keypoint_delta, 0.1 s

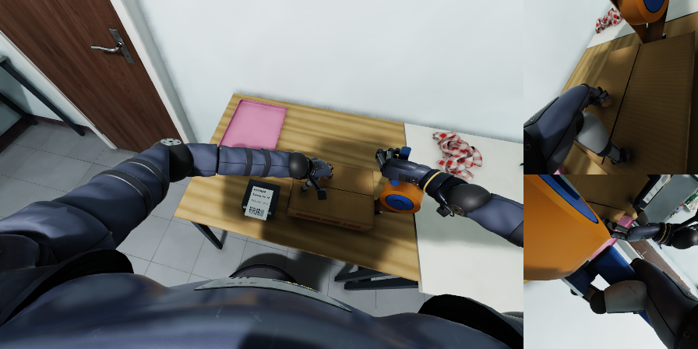R 381 497 371, 11 11 99, -90 44 6, 0, tips 72 35 79, 20 34 73, 6 49 73, -10 48 70, -12 28 73. L 196 668 347, 4 100 1, -86 4 -51, 96, tips 16 9 122, 21 -106 124, 4 -106 125, -13 -107 121, -28 -104 102. Base. Head 7 60. Camera 758, 0 87 50, 100 0 0

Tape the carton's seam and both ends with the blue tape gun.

R501498501498502500498501500t503506490i500501496m500499500r500500500l499501494 L499504502499499499498500500t500498501i500500500m500501501r500500500l500500500
